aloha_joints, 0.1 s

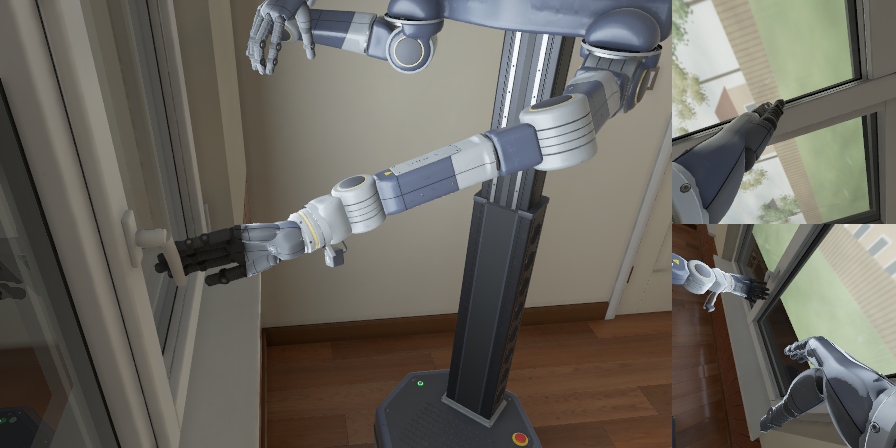R joints 66 101 -40 106 90 -107 41, 413 -273 1461, 0 0 -100, 100 0 0, 96, tips 15 -12 123, 21 106 124, 4 106 125, -13 107 122, -28 104 102. L joints -1 88 -114 40 7 -17 33, 808 -35 1264, 90 26 -36, -31 94 -10, 29, tips 56 -104 74, 27 -145 96, 4 -152 104, -17 -143 99, -40 -121 88. Torso joints 813. Camera 1149 428 1730, -66 -53 -52, -63 78 0
[-0.023, 1.541, -1.991, 0.696, 0.126, -0.295, 0.572, 0.31, 0.056, -0.104, 0.074, 0.027, -0.145, 0.096, 0.004, -0.152, 0.104, -0.017, -0.143, 0.099, -0.040, -0.121, 0.088, 1.150, 1.770, -0.704, 1.848, 1.568, -1.866, 0.719, 1.00, 0.015, -0.012, 0.123, 0.021, 0.106, 0.124, 0.004, 0.106, 0.125, -0.013, 0.107, 0.122, -0.028, 0.104, 0.102, 0.813]

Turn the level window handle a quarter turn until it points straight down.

[-0.049, 1.561, -2.095, 0.667, 0.183, -0.385, 0.471, 0.15, 0.056, -0.104, 0.074, 0.029, -0.132, 0.108, 0.005, -0.150, 0.105, -0.017, -0.142, 0.100, -0.040, -0.123, 0.085, 1.141, 1.777, -0.707, 1.847, 1.568, -1.866, 0.728, 1.00, 0.015, -0.012, 0.123, 0.021, 0.106, 0.124, 0.004, 0.106, 0.125, -0.013, 0.107, 0.122, -0.028, 0.104, 0.102, 0.812]
